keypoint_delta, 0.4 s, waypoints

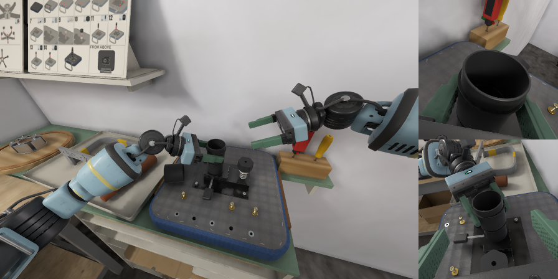R 135 226 353, -90 41 15, 16 0 99, 100. L 25 314 369, 91 36 19, 22 -2 -98, 62. Base. Head 0 35. Camera 486, 0 57 82, 100 0 0

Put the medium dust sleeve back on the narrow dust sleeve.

R500500500 L500502500505499476495500523 B500500500
